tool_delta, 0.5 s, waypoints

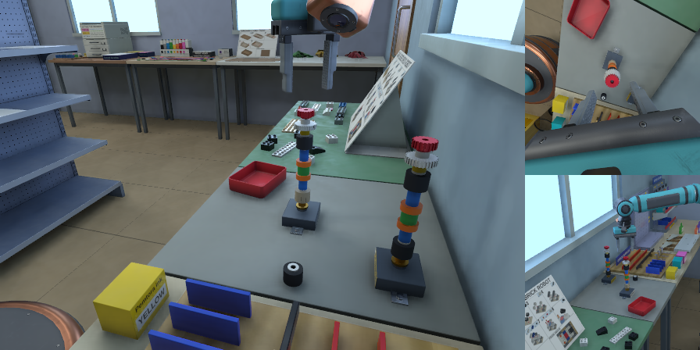R 73 85 533, 0 100 0, 96 0 29, 60. Camera 351, -1 43 90, 100 2 0

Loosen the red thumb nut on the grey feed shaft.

R501499512500500603500
